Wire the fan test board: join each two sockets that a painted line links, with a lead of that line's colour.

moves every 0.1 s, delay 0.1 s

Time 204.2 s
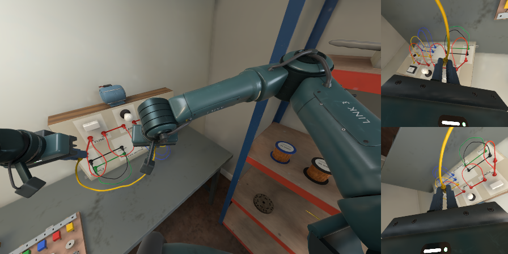C534 R468575333473581553404483477010e554516322 L414575320500581559404517477010e366524230 E486535

hold
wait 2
B503498504
B509494515
B519487531
B529481545
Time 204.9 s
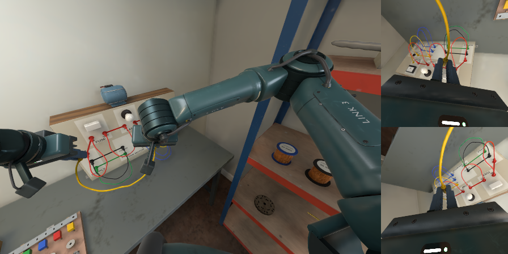C534 R468575333473580553404483477010e554516322 L414575320500581559404517477010e366524231 E486535

B537476557
B543473566
B547472571
B548471573
B546472572
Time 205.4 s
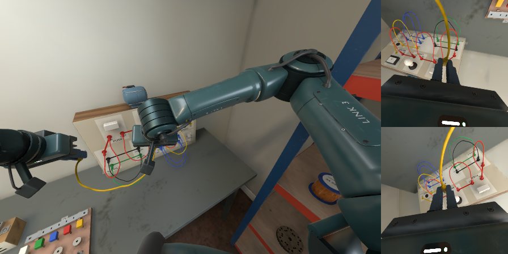C534 R468575333473581553404483477010e554516322 L414575320500581559404517477010e366524230 E486535

B542474566
B537477557
B529481545
B520487531
B510494516
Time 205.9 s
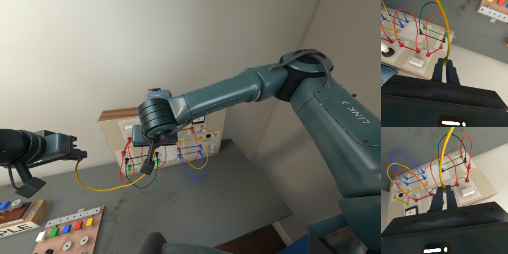C535 R468575333473581552404483477010e554516322 L414575320500581559404517477010e366524229 E486535

hold
hold
hold
hold
hold
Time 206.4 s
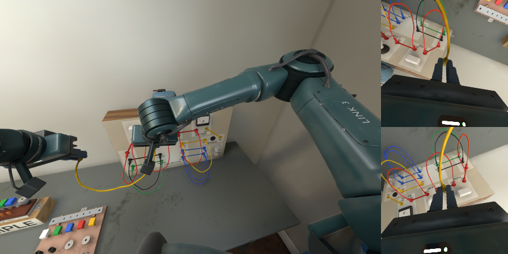C534 R468575333473581553404483477010e554516322 L414575320500581559404517477010e366524230 E486535

hold
hold
R502500501 L502499500
R504501502500500499500 L506497500
R511501504501500498500 L516492500
R519502507501500496500 L527487499
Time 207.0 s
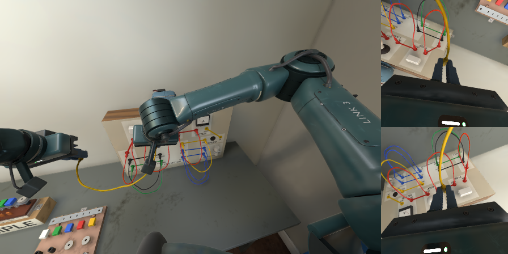C534 R470575334474581553404485476010e556516322 L417573320500581559404517476010e367522232 E486535

R528503511501500495500 L541481499
R535503514502500493500 L551476499e521465535
R539503516502500492500 L557473499e529459538
R541504517502500492500 L560472499e535460538
R541505517502500492500 L560473500e540463536
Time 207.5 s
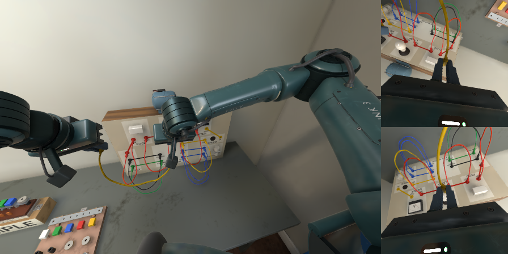C534 R486577340483582555403496476010e570516319 L440562320500581559404517476010e379505250 E486535

R542506517503500492500 L559474501e544466533
R541509518503501492500 L557480503e544473531
R540512519502501492500 L554487507500501498500e543481528
R539516520502500492500 L550496514501501494500e537490526
R540520521502500492500 L548502518503500491500
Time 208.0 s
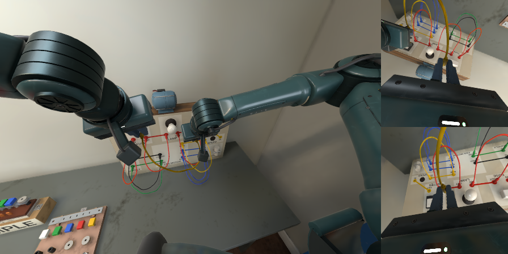C534 R510583351496581559404512476010e585519315 L473552323503581559405520477010e402491267 E486535

R540523522502500492500 L546508521504500488500
R540525523502500492500 L545512524505500485500
R539528524503500492500 L542519528505500483500e519518526
R538531524503500492500 L539525532505500483500
R538535525502500492500e509514497 L535534537505500484500
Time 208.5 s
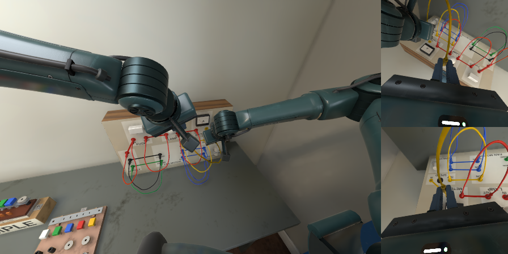C534 R530595362507578562406526477010e595527311 L495559334520574565413543478010e415499281 E486535

R538539527502500492500e509520498 L532541542505500485500
R538542528502500492500e507527499 L530547545504500487500
R538543527503501493500 L529549547503500490500
R538543527503500493500 L528550548502500494500e530550522
R536541526502500493500e500526501 L526547548e538544517
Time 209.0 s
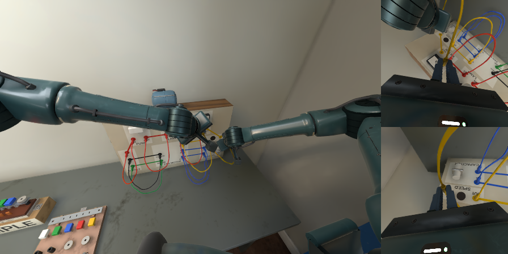C534 R553619377519574565412542479010e598538311 L515584359536563569425564481010e428523296 E486535

R531536523502500493500 L522542546501501499500e539537511
R525529518502500495500 L516534541
R516518512502500497500 L508523532501500500500
R509510506501500498500 L502513522
R504504503 L499506512
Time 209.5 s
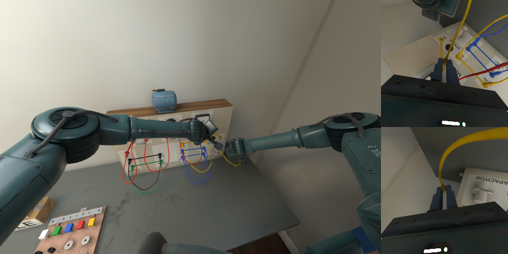C534 R564633385525570567416550480010e596547312 L523599377537562569426565482010e445538299 E486535

L498503505
L499501502
hold
hold
hold
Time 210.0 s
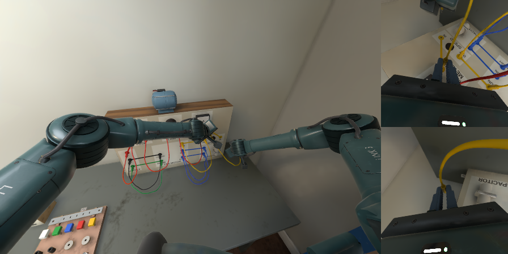C534 R565633386525570567416550480010e596547312 L523600379537562569426564482010e446539299 E486535

L499499500
L498498501499501500500
L497497503
L497497505499501499500
L497498508499501499500
L496499511
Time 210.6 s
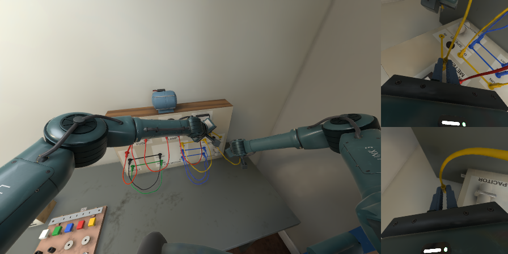C534 R565633386525570567416550480010e596547312 L522599381538563568426564482010e445539299 E486535

L497499513e507501499
L497500513
L494500515501499501500
L493500516502498501500
L491500519
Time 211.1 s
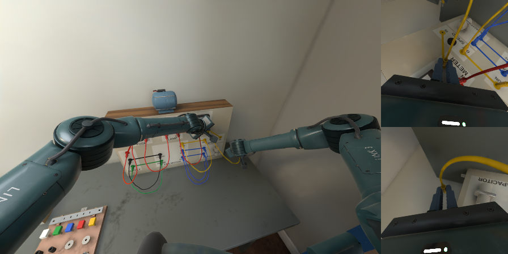C534 R565633386525570567416550480010e596547313 L521599387538564567425564482010e448542300 E486535

L490500520503497500500
L489499520
hold
L489499521
hold
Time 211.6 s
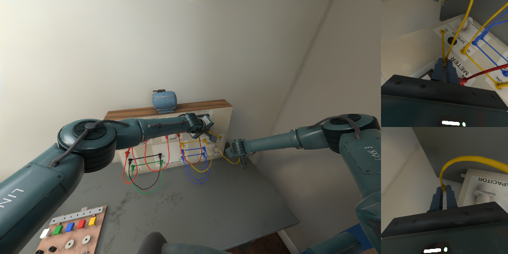C534 R565633387525569567416550480010e596547314 L521599387539564567426564482010e449543300 E486535

L489499521504497501500
hold
hold
L490499518
L492499515503497500500
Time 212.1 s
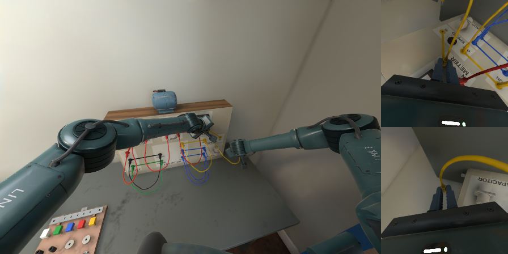C534 R565633387525570567416550480010e596547313 L521599387539563567425564483010e448542300 E486535

L495499508502498500500
L498499502501499500500
L499499500
L499499499
L499499498
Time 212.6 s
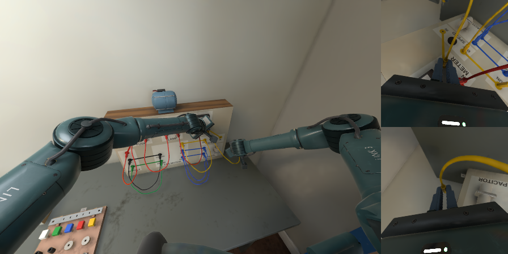C534 R565633386525570567416550480010e596547312 L521599385539563567426564483010e447541299 E486535

hold
hold
L500499499500500500500
hold
hold
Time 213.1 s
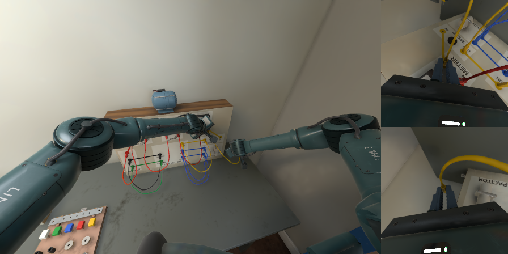C534 R565633386525570567416550480010e596547312 L521599386539563568426564483010e448541299 E486535

hold
L500500500
hold
hold
hold
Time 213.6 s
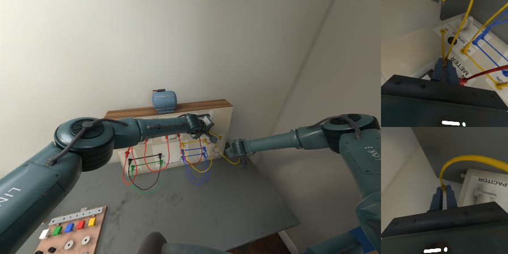C534 R565633386525570567416550480010e596547312 L521599386538563568426564483010e448542299 E486535

L500500500500500500510
L500500500500500500509
hold
hold
hold
L500499497
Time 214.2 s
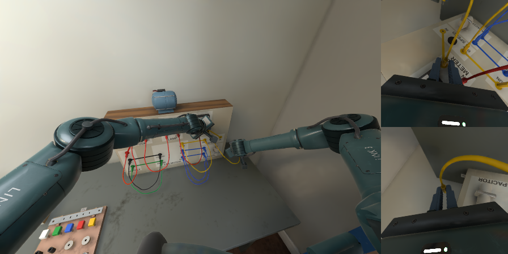C534 R565633386525570567416550480010e596547312 L521599386538563568426564483019e448542299 E486535

L500499493
L500497487499500500500
L500494478
L498490475
R499499499 L495487477
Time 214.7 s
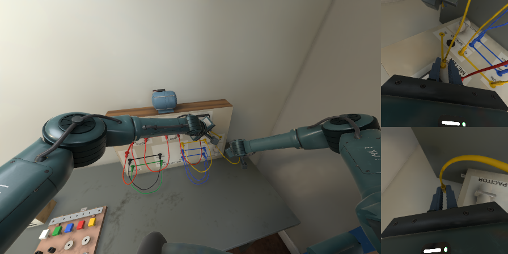C534 R565633386525570567416550480010e596547312 L520596377539563567426564482019e441536299 E486535

R495496498 L490486483e481484498
R490491496 L485487488e481483497
R481484494 L478484490501499501500e478483496
R471476493 L471480489e469483493
R466473495499501500500 L468478488501499500500e466481490
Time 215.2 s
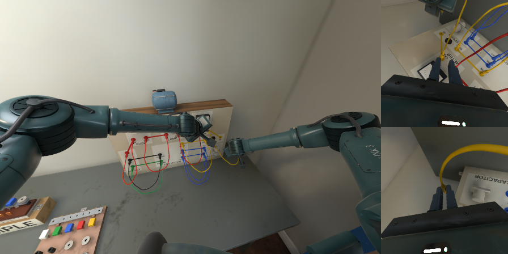C534 R559628384525570567416550480010e594545313 L513589371537563568425564482019e428528297 E486535

R467473498 L468480489e468482489
R475480501 L477485491e477487491
R484488504 L487491495500500500500e487492494
R493495504 L494496498
R497499503
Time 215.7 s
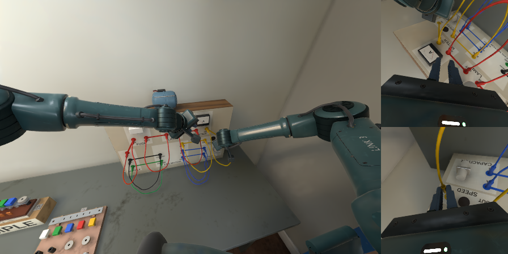C534 R546618384526570566416550480010e588541317 L500581366537562569426564482019e418521293 E486535

L500500500
hold
hold
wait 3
R500500501
R500500503500499500500
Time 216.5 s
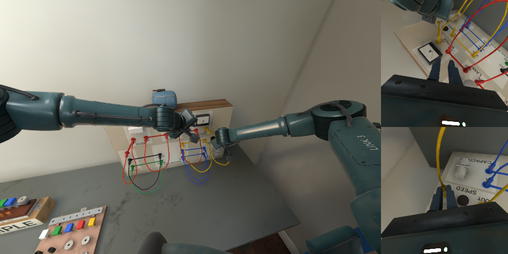C534 R546618385526570566416550480010e588541317 L500581366537562569426564482019e418521293 E486535

R499499506
R499499509
R497499511
R496500512
R496500513
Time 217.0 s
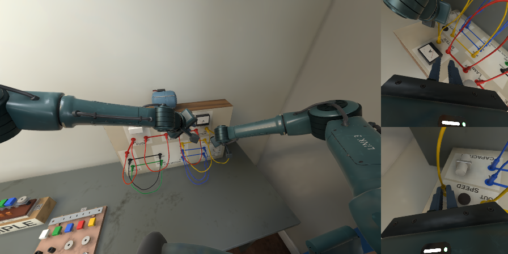C534 R545618389525571566416550479010e586541319 L500581366537562569426564482019e418521293 E486535

R496499514501499500500
R496498515502499500500
R496498516503499501500
R496498516504498501500
R496498514
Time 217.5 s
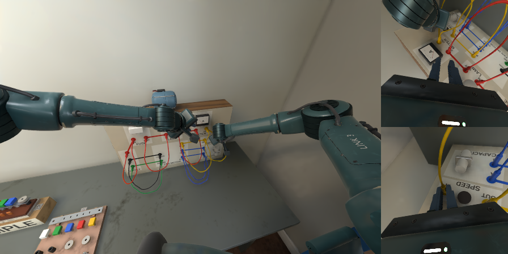C534 R544618393526570566416550479010e583542320 L500580366537562569426564482019e418521294 E486535

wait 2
R497498512503498501500
R497498510502499501500
R499499505501499501500
R500499500501499500500
R500500499
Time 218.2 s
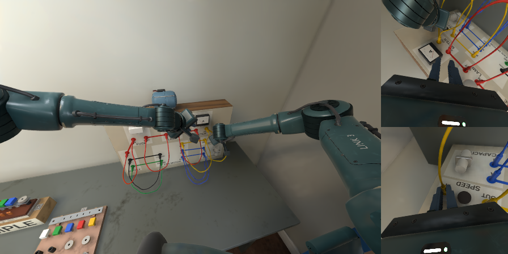C534 R544618392526571566416550479010e584541319 L500581366537562569426564482019e418521293 E486535

R500500498500500500500
hold
hold
R500500498500500500510
R500500498500500500509
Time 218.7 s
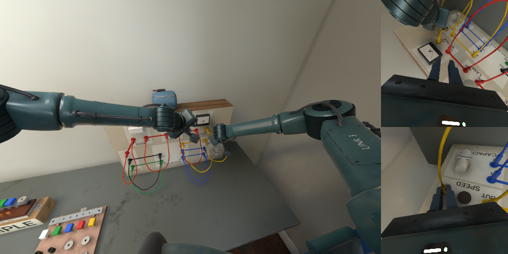C534 R544618391525570566416550479020e584541319 L500581366537562569426564482019e418521293 E486535

hold
hold
R500500499
R501499497
R502498493
R502495485
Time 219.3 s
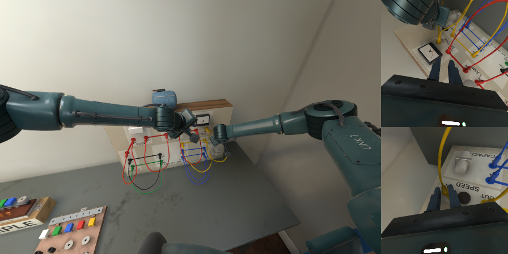C534 R545617389526570566416550479019e586541318 L500581366537562569426564482019e418521293 E486535

R501491477
R499486474 L500499497
R497483474 L500497493
R496480472 L499494484
R497478468 L499491474
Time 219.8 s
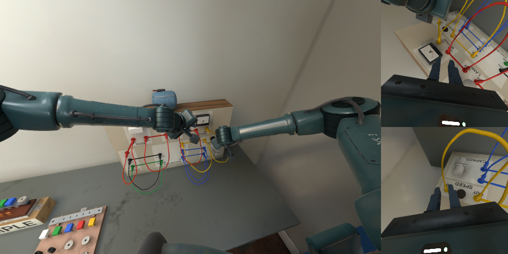C534 R543610376525570566416550479019e592537315 L500579363537562569426564482019e416520292 E486535

R498474461 L499487462e487487491
R499472456 L499484455e487483489
R500474456 L499485456e488485489
R500478462 L499488462500500501500e491488491
R500485474 L499491474e496492494
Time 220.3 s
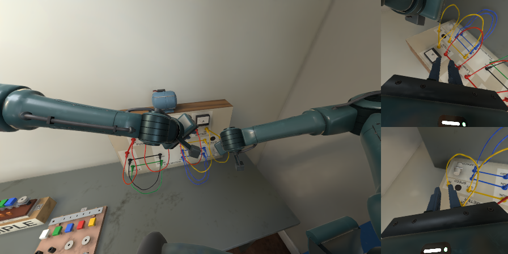C534 R542595353525570567416550479019e599532310 L499572340537562569425564483019e409514287 E486535

R500491486 L500495485e498495497
R500497494 L500498494e499497498
hold
R500500500
hold
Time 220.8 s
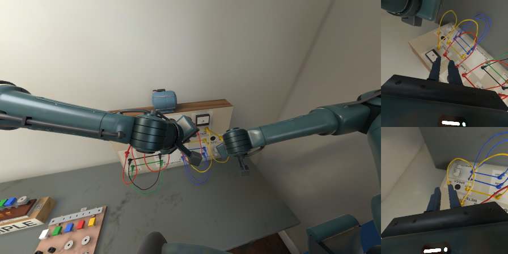C534 R542594351525571566416550479019e599531309 L499571338537562569425564482019e409512286 E486535

hold
hold
hold
hold
hold
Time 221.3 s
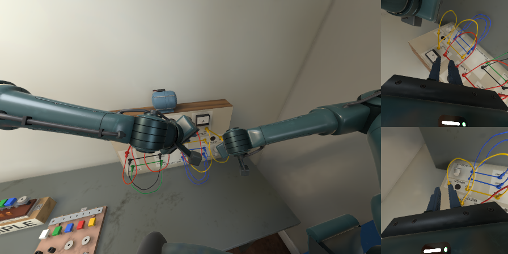C534 R542594351525571566416550479019e599531309 L499571338537562569425564482019e409512286 E486535

hold
hold
hold
hold
hold
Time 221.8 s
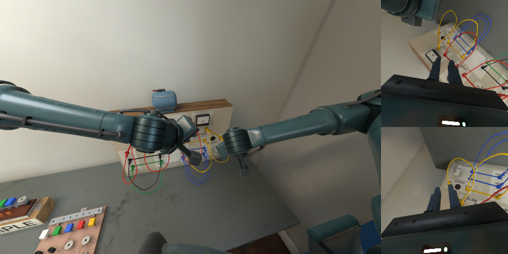C534 R542594351525571566416550479019e599531309 L499571338537562569425564482019e409512286 E486535

done
